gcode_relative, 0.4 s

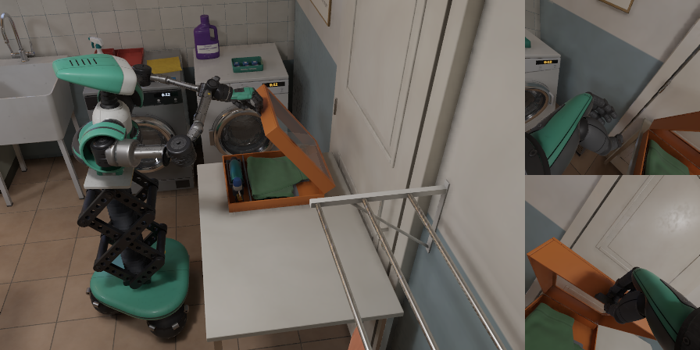R 626 29 409, 52 2 -86, 85 4 52, 3, tips 15 37 124, 21 55 125, 4 55 126, -12 55 122, -27 51 108. L 598 365 230, 68 -54 -49, -62 -79 1, 31, tips 15 -24 124, 21 -70 126, 4 -70 126, -12 -70 121, -27 -72 109. Base. Camera 479 -1726 1418, 7 78 -62, 99 -10 -1

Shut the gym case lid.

T1 G91 G1 X-25.6 Y-0.1 Z-20.8 A0.1 B-3.1 C-0.4 S0.0
